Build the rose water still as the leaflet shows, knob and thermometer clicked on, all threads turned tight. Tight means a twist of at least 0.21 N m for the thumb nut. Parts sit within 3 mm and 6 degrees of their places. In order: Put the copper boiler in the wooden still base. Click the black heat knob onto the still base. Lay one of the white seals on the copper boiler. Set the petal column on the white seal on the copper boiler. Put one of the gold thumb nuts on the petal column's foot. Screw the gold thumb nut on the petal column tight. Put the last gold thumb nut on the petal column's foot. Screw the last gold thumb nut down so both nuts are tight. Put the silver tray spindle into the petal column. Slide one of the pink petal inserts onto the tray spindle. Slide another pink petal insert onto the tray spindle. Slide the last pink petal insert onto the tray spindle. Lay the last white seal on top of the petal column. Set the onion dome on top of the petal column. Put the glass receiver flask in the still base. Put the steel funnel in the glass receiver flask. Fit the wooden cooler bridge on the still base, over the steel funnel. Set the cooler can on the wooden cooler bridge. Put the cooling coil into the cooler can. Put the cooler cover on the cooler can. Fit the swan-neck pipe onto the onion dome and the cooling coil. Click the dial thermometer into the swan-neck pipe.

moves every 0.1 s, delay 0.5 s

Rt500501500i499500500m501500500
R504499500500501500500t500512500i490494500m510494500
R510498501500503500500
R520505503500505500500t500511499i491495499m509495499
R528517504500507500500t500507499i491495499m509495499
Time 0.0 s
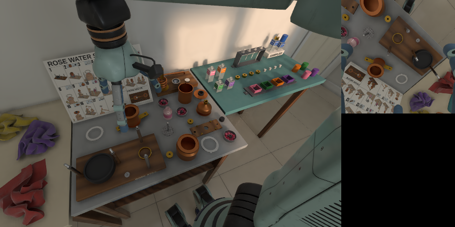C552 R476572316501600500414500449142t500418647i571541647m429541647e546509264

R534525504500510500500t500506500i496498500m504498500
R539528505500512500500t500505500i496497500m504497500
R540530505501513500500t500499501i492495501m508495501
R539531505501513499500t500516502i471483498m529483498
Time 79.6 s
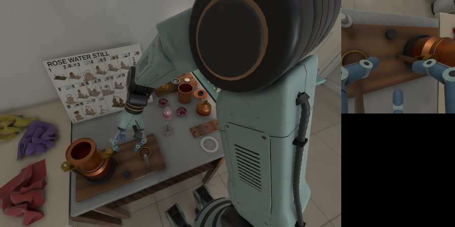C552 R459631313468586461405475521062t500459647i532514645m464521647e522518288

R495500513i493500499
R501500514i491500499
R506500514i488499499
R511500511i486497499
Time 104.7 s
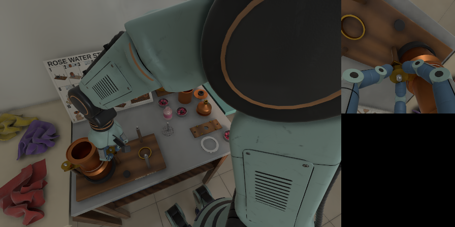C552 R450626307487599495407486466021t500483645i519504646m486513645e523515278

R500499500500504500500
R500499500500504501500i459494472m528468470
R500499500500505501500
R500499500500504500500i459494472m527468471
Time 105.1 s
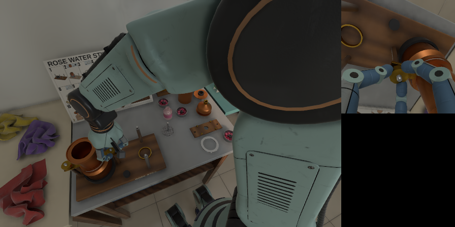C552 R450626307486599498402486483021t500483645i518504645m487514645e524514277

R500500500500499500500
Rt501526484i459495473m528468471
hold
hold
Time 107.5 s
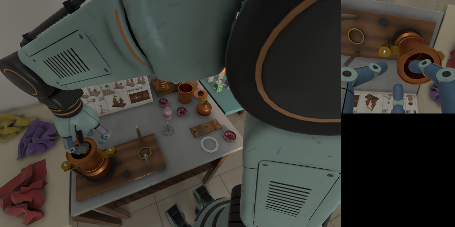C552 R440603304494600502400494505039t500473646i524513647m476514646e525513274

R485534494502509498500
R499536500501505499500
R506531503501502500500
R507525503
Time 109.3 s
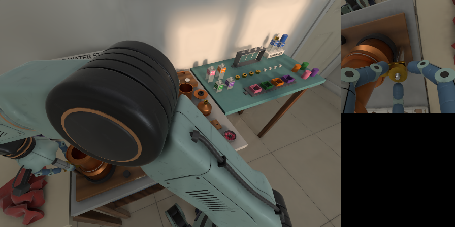C552 R416626294511599509408506539032t500476647i520512647m479512647e490532276

Rt500529483i466480473m533481474
R500500500500501500500t500532480i463479469m536479470
R500499500500506500500t500531481i464479470m536480471
R500499500500511500500t500530481m535481471
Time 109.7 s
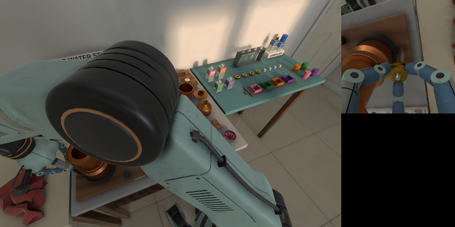C552 R416626294511599509408506539026t500479648i518510648m482511648e490532276

R500499500500515500500m535481472
R499499500500516500500m534480472
R499499499500517500500
R499499499500516500500i461483469m531478473
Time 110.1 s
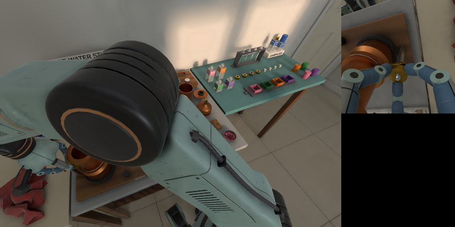C552 R416626294511599508409506541022t500481646i516510646m483509646e490532276

R499499499500516500500
R498499498500515500500i459484469m529477474
R498499499500514500500
R498499499500513500500
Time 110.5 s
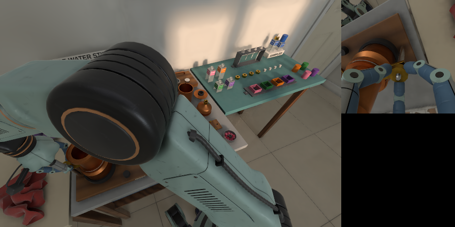C552 R416626295512599506418507558022t500481646i519507646m486511646e489533277

R498499499500510500500
R498499499500506500500t501530481i459485469m528476474
R498499499500504500500
hold
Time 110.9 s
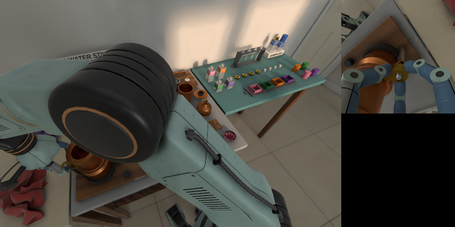C552 R416626295513599502435507576022t500481646i520507646m487511645e488533278

hold
R500500500500500500500
Rt501530481i458486469m528475474
hold
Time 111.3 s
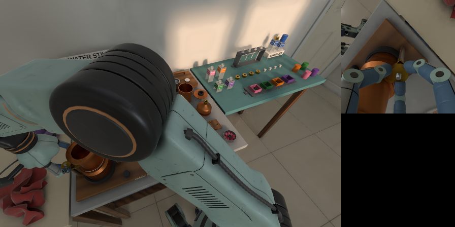C552 R416626295513599501444507583022t500481646i519507646m487511645e488534278

hold
R500500500500500500500
Rt501530481i458486468
Rt501530481
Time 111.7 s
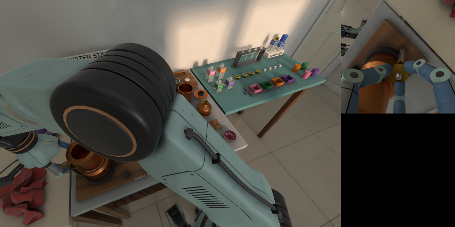C552 R416626295513599501444507583022t500481646i520507647m487511645e489533278

Rt501530481i457486468m528477475
Rt501528483i459485469m529479476
R499500500500502499500t501514493i478491489m514488491
R498499499501504499500t500499500i500499500m501500500
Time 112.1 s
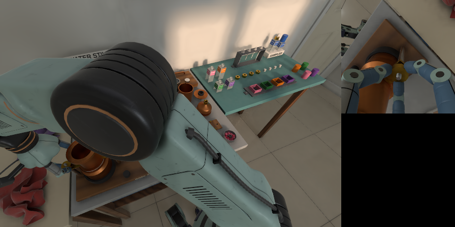C552 R416626295512599500443507582021t500481646i519508647m486509645e489533278

R498499499501504499500t500498500i502501500m498501500
Rt500497500i503503500m497502500
R499495499t500495500i504505500m494503500
R499488499500499500500t500494500i503505500m493503500
R496480498t500496500
R492475497i500502500m497501500
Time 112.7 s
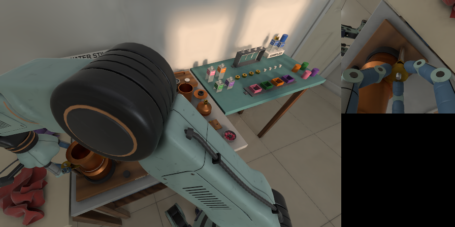C552 R416626295513599501445507583023t500480646i520507647m485509646e489533278

R491476497
R493482497
R496489498
hold
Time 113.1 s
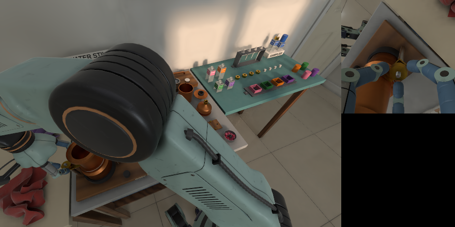C552 R415622294513599501446506584037t500473647i524512647m478513646e489533277

hold
R501498501t500501500i498499500
R502489501500499500500t500505500i496498500m504498500
R505480503500498500500
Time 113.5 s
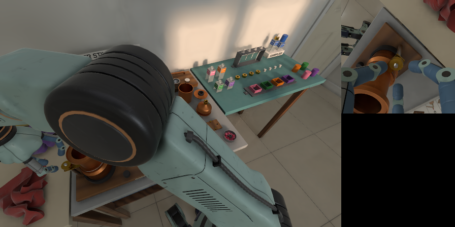C552 R412614293513599501446506584039t500473647i524513647m476513646e488533276

R514473509500498501500t500501500i499500499m501499500
R525472515499498501500t500507498i490494496m508495497
R536481522499497501500t500501500i499500500m501499500
R542493527500496501500
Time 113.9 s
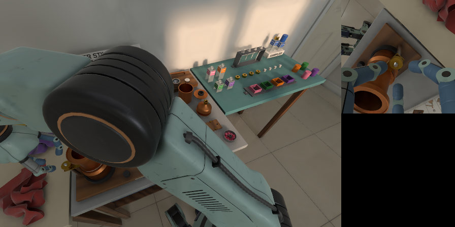C552 R412612293513599501446507584038t500473647i524513647m476513646e488533276

R545503528500496501500
R546507528499496502500m499501501
R545509528499496502500
R545509529500496501500
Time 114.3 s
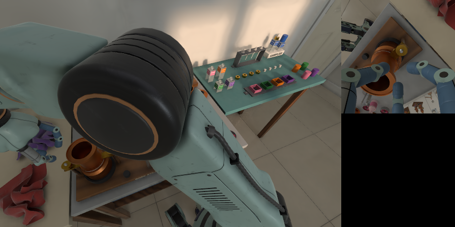C552 R420601298512599501442506582025t500479646i517510645m482510645e499526278

R545509529500496501500
R545509528500496501500
R546510528500496501500
R545509528500496501500
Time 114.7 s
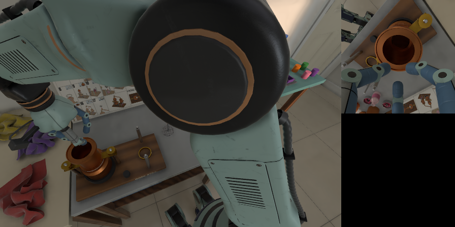C552 R439602310509600500437505578028t500478646i519511647m481511646e515518279

R545509529500496502500
R545509528501496502500
R545512528501496501500
R544515528500496501500
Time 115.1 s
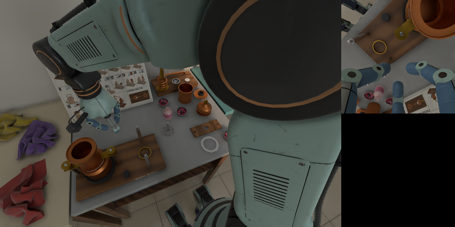C552 R459606322506600500433504574029t500478646i519511647m481511647e526514278

R540522527500496501500
R536530523501496501500
R528537518501497500500
R517538512500497500500
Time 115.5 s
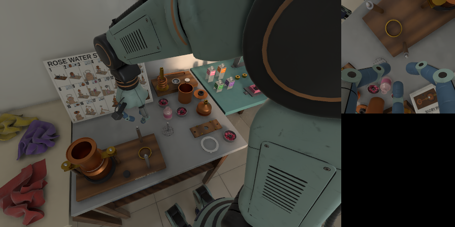C552 R476610332503600500429502570029t500478646i519511647m481511647e532512276

R509533507500498500500
R504523502
R501511500
hold
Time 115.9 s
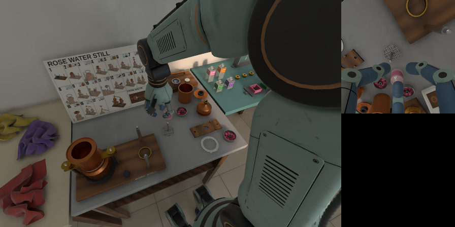C552 R494620343500600500425500566029t500478646i519511647m481511647e533513279

hold
hold
R499509501t500505500i496497500m504497500
R498517502500499500500
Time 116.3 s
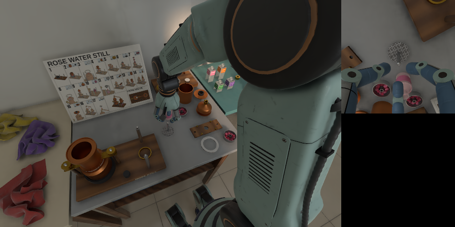C552 R499634347500600499423500564029t500478646i519511647m481511647e530516286

R498519502t500505500i495497500m505497500
R499516501t500505500i495497500m505498500
R500509500t500505500i495498500m505498500
R500503500t500505500i495497500m505497500
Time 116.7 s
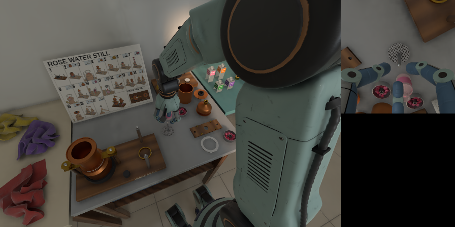C552 R499634347500600500423500564028t500478647i519511647m481511647e530516286

Rt500505500i495497500m505497500
Rt500505500i495497500m505497500
Rt500505500i495497500m505497500
Rt500501499i498499498m503498498
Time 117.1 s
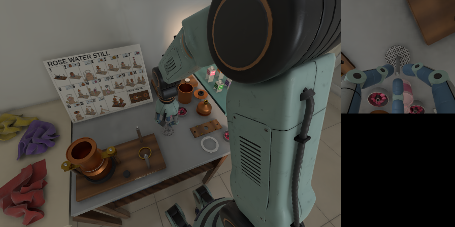C552 R499642347500600500422500563015t500485647i514508647m486508647e528518291

Rt500507496i490495494m510494494
Rt500513492i483490488m517490488
Rt500517490i480488485m521488485
Rt500516491
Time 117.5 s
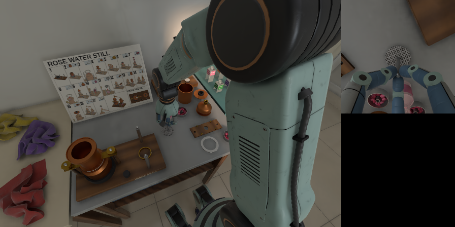C552 R499642347500600500422500563005t500490647i509505648m490506648e527519291

R500499500i481489486
R500494500t500515491i481489487
R500487500
R499479499500499500500
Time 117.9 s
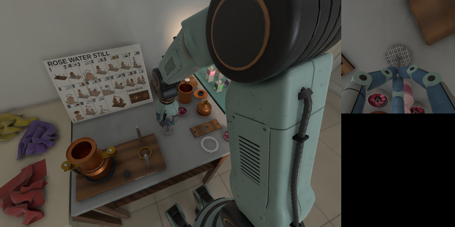C552 R499642347500600500422500563002t500491646i508505646m492504647e527519291

R498471498500497500500
R496462496500495500500
R492454493500494500500
R486452489500494500500
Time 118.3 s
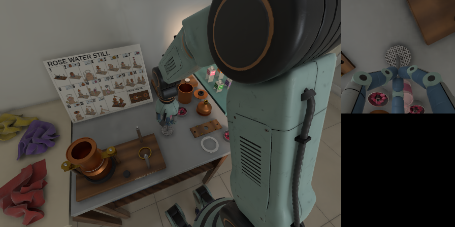C552 R499640347500600500422500563002t500491646i507504646m492504647e528518291

R479453485500493500500
R473458480499492500500
R468464476499492500500
R463471473500492500500
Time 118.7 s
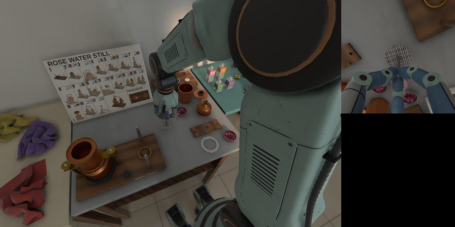C552 R497626346500600500419500559002t500491646i507505646m492504647e531515284

R459477471500491500500
R458482470499491500500
R457484470499492501500
R456484469499492501500
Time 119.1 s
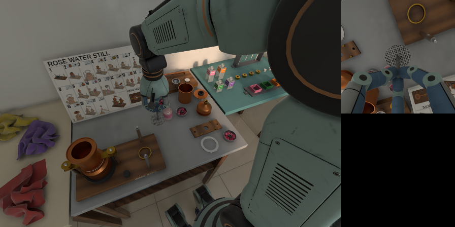C552 R488607339500600500413500550002t500491646i507505646m492504647e535511274

R458485469499492501500
R457485469499492500500
R458485470499492500500i482488487
R458486470499493501500
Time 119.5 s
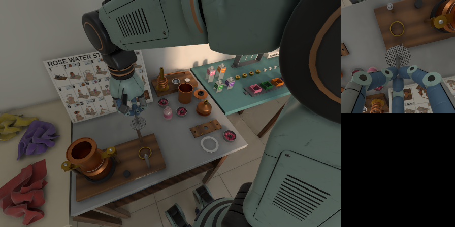C552 R470597327501600501408500538002t500491646i507505646m492504647e535511272

R460489471500493501500
R467498477500494501500
R475509483499496501500
R486514491499498501500
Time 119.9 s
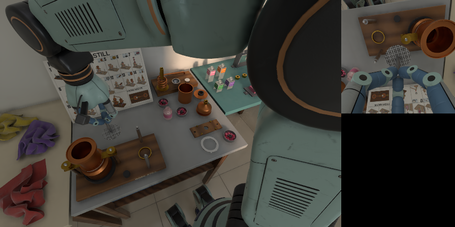C552 R449590312501600500403501526002t500491646i507505646m492504647e526513274

R494513496
R499508499500499500500
hold
hold
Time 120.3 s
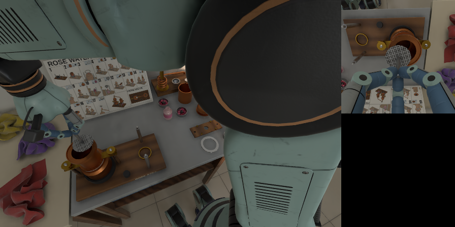C552 R435588302500600501402500518002t500491646i508504646m492504647e519515275

hold
R501500499501500501500
R501501499503500501500
hold
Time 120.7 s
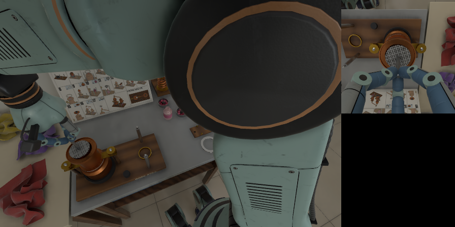C552 R433592301500600500401500516002t500491646i508504646m492504647e515517275

hold
hold
R501500500
R501501500501500501500
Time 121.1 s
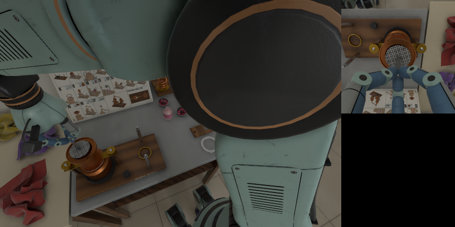C552 R433593300499600502401499516002t500491646i508504646m492504647e516516275

R500503500
R500504500500500500500
R500504500
R500504501
R500504500
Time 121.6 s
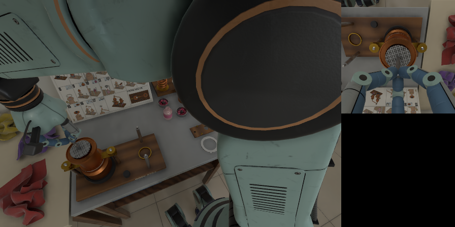C552 R433593301499600503401499516002t500491646i508504646m492504647e517516275

R500504500
hold
hold
hold
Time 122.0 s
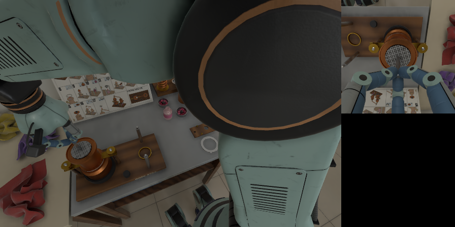C552 R433594301499600503401498516002t500491646i508504646m492504647e517516275

R500508500
R500517500
R500523500
R500524500
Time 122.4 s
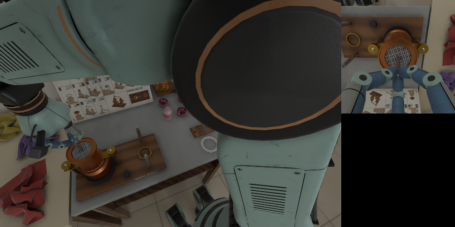C552 R433596301499600503401498516002t500491646i508504646m492504647e516516275

R500524500
R500522500
R499516500
R500510500
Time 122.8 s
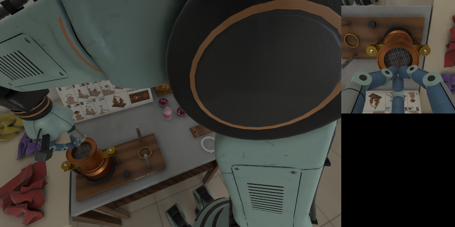C552 R433602301499600503401498516002t500491646i508504646m492504647e515517275

R500504500
R500501500
Ri483487488m521489485
hold
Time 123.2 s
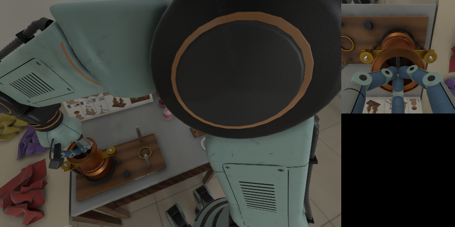C552 R433611301499600503401498516002t500491646i508504646m492504647e513518276

Rt500511494i487490491m516491489
R500500500500501500500t500504498i495497497m506497497
R500500500500502500500t500499500i500501500m499500500
R500500500500502500500t500497500i502502500m497502500
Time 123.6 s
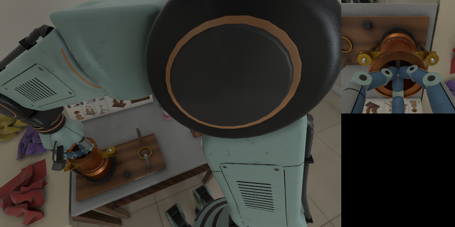C552 R433612301499600503401498516002t500491646i508504646m492504647e512518276

R500499500t500497500i503502500m497502500
R500494500500499500500
R500488500500498500500i502501500m498501500
R500486500t500499500
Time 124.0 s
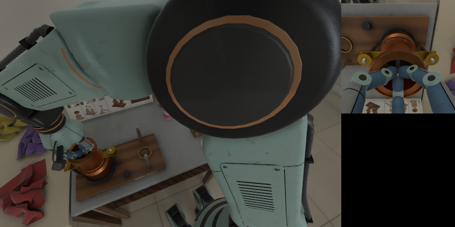C552 R433612301499600503402498517004t500490646i509505647m491505647e513518276

R500488499t500499500i501501500
R500493499t500499500
R500497500t500499500
hold
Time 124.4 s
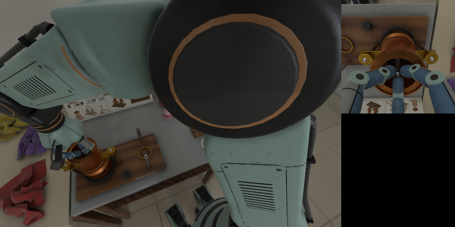C552 R433610301498600503401498517010t500487646i511506647m488507647e513518276

hold
R502492504t500494500i505503500m495503500
R506486510500501500500t500482500i516509500m485509500
R514490520500503500500t500471500i525514500m475515500
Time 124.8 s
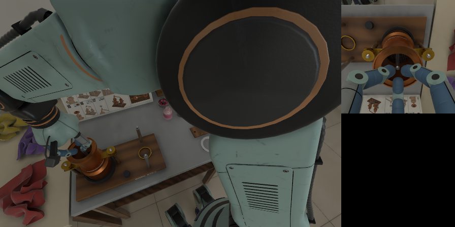C552 R433606301498600503401498516012t500486646i512507647m488507647e514517276

R521500531500504500500t500473500i524514500m476514500
R525506538500505500500
R527509542500506500500
R528510544500506500500
